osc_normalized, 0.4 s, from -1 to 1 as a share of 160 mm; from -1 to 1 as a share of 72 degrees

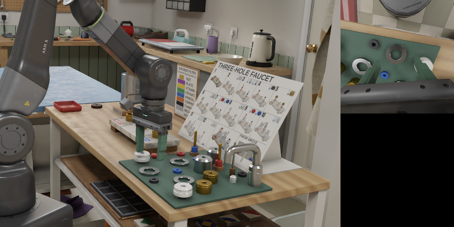R 387 -195 68, 0 0 -100, 21 98 0, 74. Base. Camera -631 -896 495, 82 52 -25, 55 -84 6

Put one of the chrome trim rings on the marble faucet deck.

[-0.011, -0.011, -0.130, 0.000, 0.000, 0.000, -0.35, 0.000, 0.000, 0.000]
